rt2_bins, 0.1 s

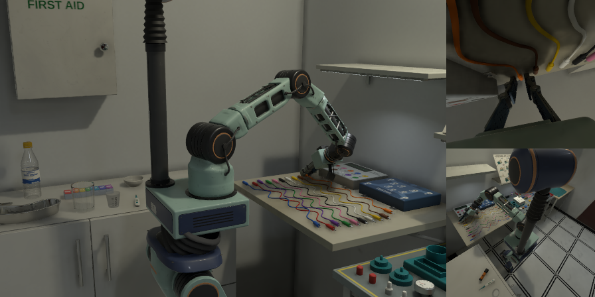R 615 352 22, 1 82 -57, -100 1 -1, 21. Base. Camera -482 -1178 555, 41 88 -23, 91 -42 0

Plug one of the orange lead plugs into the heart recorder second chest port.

0 128 128 128 128 128 128 255 128 128 128
